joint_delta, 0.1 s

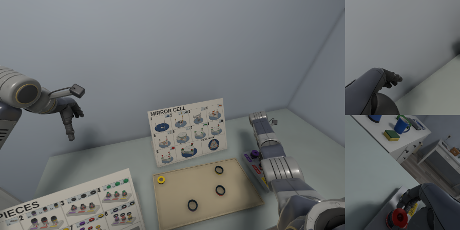R joints 41 62 -32 21 3 -107 136, 425 -567 64, 0 0 -100, -97 -22 1, 29, tips 15 24 124, 24 68 125, 6 68 125, -10 43 56, -22 41 51. L joints 39 77 -52 92 50 -98 34, 568 210 364, 0 0 -100, -100 0 0, 96, tips 15 12 123, 21 -106 124, 4 -106 125, -13 -107 122, -28 -104 102. Torso joints 685. Base. Camera 118 -21 717, 75 -19 -63, -24 -97 0

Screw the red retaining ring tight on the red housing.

R496506504484503505506485t503517496i499491498m501494498r500500500l500500500 L499501500499500500500500 B500500500
